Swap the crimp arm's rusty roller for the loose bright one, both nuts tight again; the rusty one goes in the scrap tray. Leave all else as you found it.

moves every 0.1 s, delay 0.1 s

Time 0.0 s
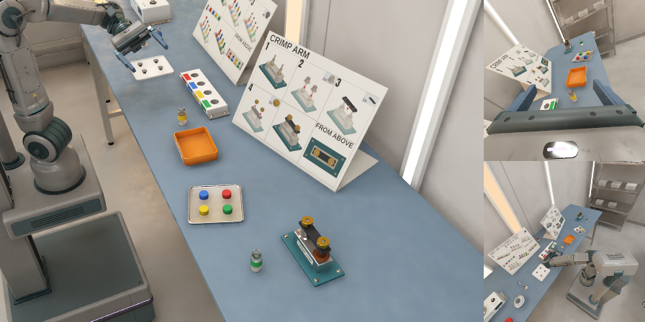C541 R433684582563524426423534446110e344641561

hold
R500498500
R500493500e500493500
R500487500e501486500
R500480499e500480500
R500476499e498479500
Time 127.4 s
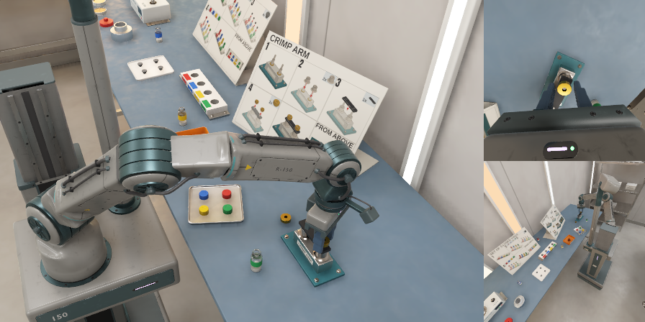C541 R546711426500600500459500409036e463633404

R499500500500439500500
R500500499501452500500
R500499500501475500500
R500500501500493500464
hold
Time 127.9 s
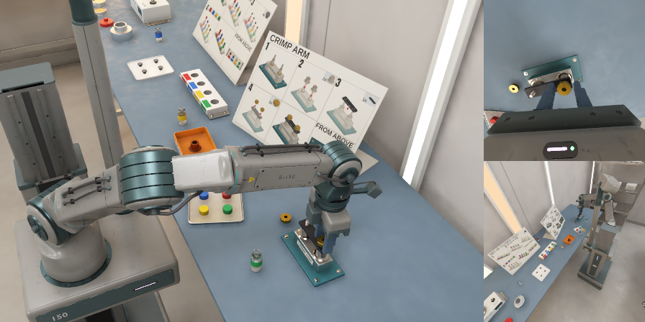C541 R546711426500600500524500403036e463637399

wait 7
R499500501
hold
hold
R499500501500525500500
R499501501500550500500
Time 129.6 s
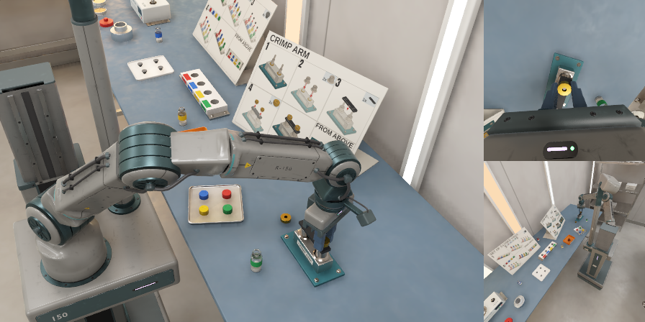C541 R546711426500600500423500436024e462632406

R499502501500563501500
R499502501500562501500
R499502501500562501500
R499502501500562501500
R499502501500563502500
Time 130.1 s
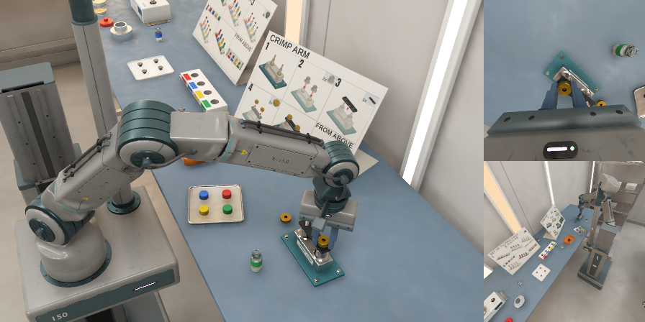C541 R546711426501600500414501551024e461627417

R499502501500563502500
R499503501500562502500
R499503501500562501500
R499503501500563501500
R499503501500563501500
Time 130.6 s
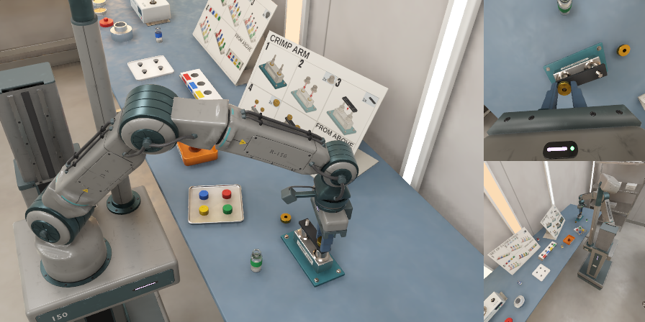C541 R546711426501600500498500600024e462626423

R499503501500562501500
R499503501500562502500
R499503501500563502500
R499503501500563501500
R499503501499562501500
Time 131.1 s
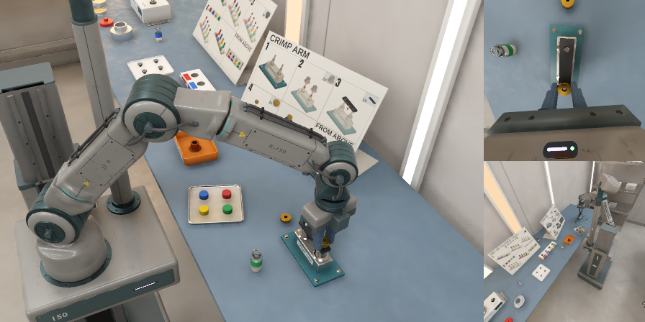C541 R546711427501600500589499545024e462625431

R499503501499562501500
R499504501499563501500
R499504501499563501500
R499504500500562501500
R499504500500562501500
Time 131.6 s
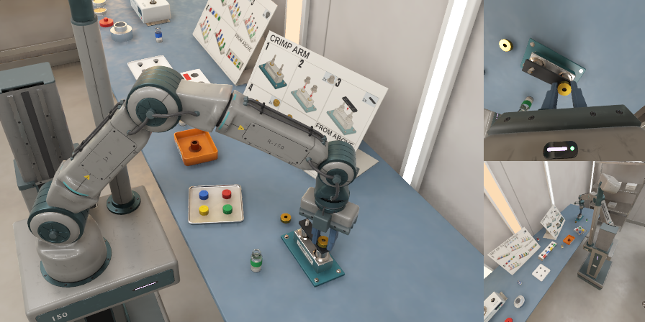C541 R546711427501600500579499439024e463625438

R499504500499559502500
R499504501500538501500
R499504501500515501500
hold
hold
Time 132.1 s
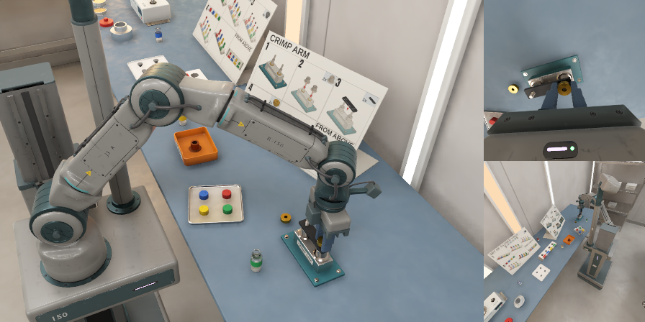C541 R546711427501600500524500403024e464626444

R499504501500500501512
hold
hold
hold
R500500499500495500500
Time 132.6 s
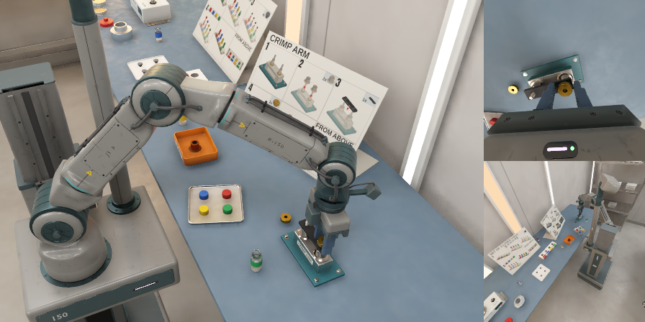C541 R546712427500600500524500403036e464626444

R500500500500475500500
R500500500501453500500
R499500500501441500500
R499499499501438500500
R499499501501437500500
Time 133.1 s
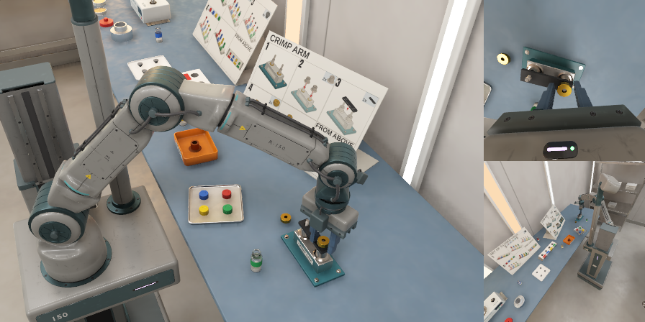C541 R546712427500600500586500449036e463625438

R500500501501438500500
R500500500501438500500
R500499500501438499500
R500499500501438499500
R500500499501438500500
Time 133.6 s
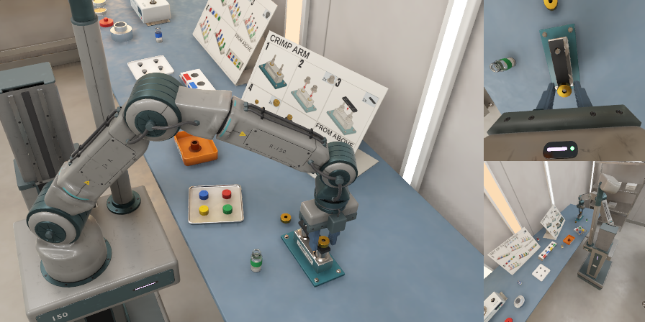C541 R546712427500600500589500546036e462625432

R500500499501438500500
R500500500501438500500
R499499500500438500500
R500500500500438500500
R500500500501439500500
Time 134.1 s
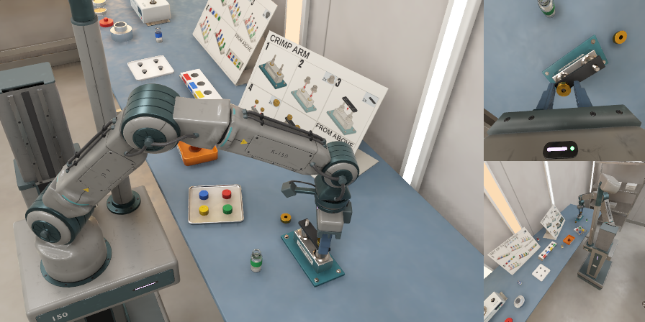C541 R546712427500600499497500600036e462626424

R500500500501439500500
R499499500501438499500
R499500500501438499500
R500500499500438499500
R500500500500438500500
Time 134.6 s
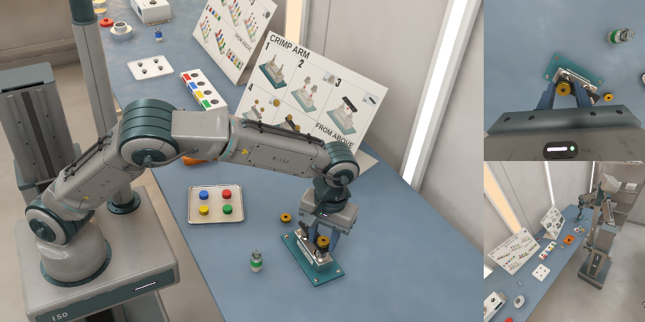C541 R545712427500600500409500541036e462628416

R500499500501438500500
R500499500501438500500
R500500500501438499500
R500500500500438499500
R499500500500438499500
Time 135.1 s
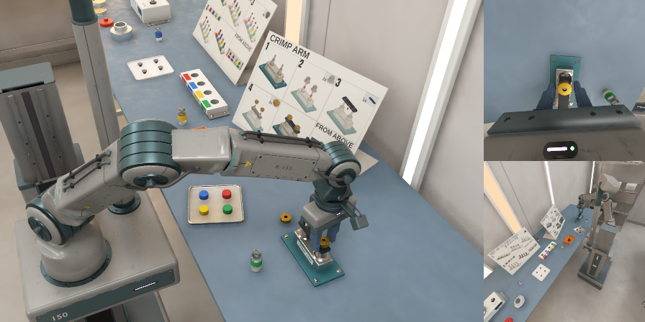C541 R546712427500600500424500435036e462631408

R500499500501438500500
R500499500501439500500
R500500499500443499500
R499500500500463499500
R500500500500485500464
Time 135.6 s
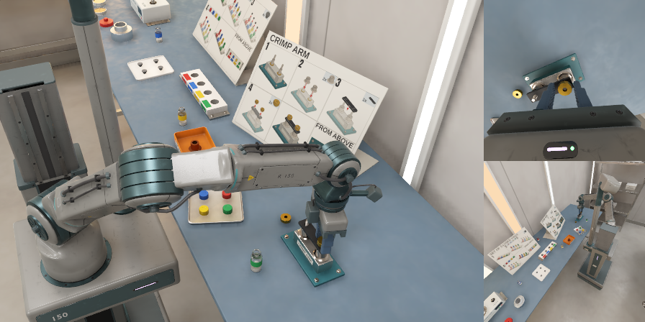C541 R545712426500600500519500402036e463636399

hold
hold
hold
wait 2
R500500501500526500500
R500500501500551500500
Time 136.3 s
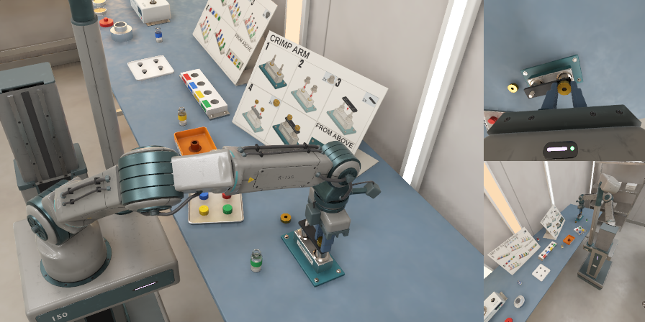C541 R545712426500600500522500402024e463637398

R500500501500562501500
R500501501500562501500
R500501501500562501500
R500501501499562501500
R500501500499562501500
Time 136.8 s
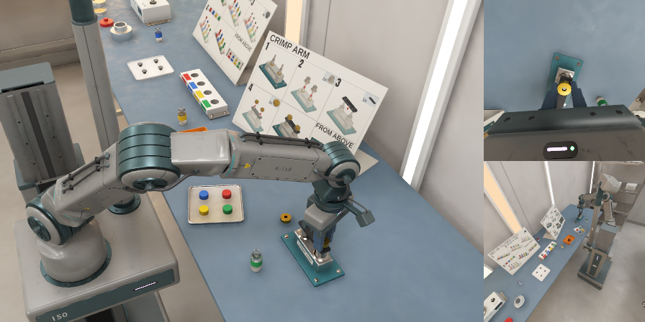C541 R545712426500600500423500437024e462632406

R500501500500562501500
R499502500500562501500
R499502500499562501500
R499502500499562502500
R499502500500562502500
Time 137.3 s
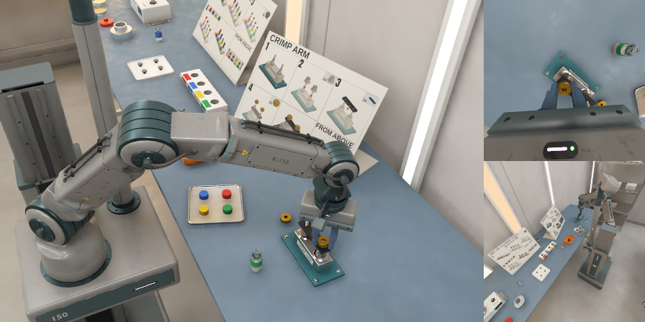C541 R546712427501600500409501542024e462628415

R498502500500562501500
R498502501500562501500
R498502501500562501500
R498502501500561502500
R498503501500561502500
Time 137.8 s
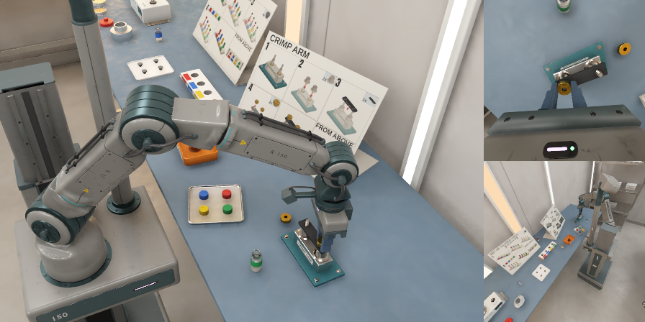C541 R546711426501600500499500600024e462626423

R498503501500562501500
R498503501500562501500
R498503501500562501500
R498503501500562502500
R498503501500562502500
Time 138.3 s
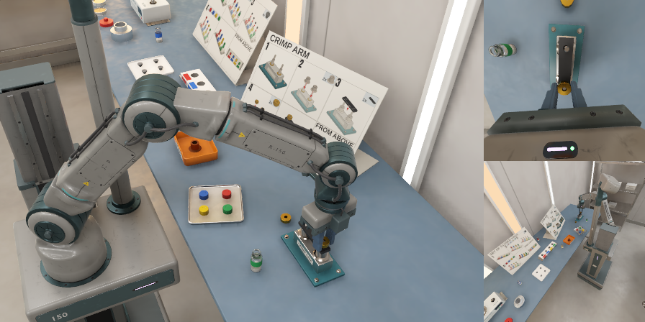C541 R546711426501600500589499545024e462625431

R498503501499562502500
R499503501499562501500
R499503501499562501500
R499503501500562501500
R499503501500562501500
